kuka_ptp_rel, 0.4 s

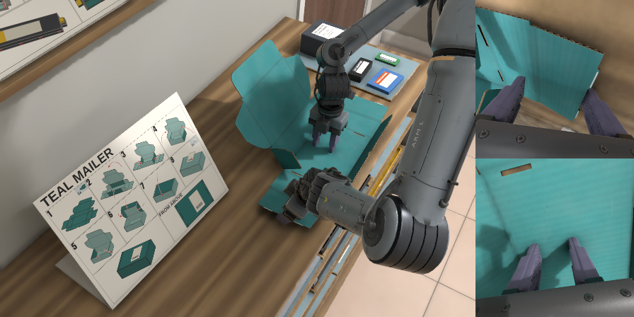R joints 35 15 -83 69 -55 -44 37, 337 -48 865, 0 0 -100, -100 1 0, 40. L joints -11 45 -46 98 -6 -27 67, 300 209 885, 41 -29 -86, 9 96 -28, 81. Torso joints 700. Base. Camera -25 941 1872, 38 -58 -72, -84 -55 -1

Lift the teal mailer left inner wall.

L: PTP_REL {A1 -3.17, A2 2.38, A3 4.28, A4 2.18, A5 -2.28, A6 8.59, A7 9.59}
L: GRIP(80.2)
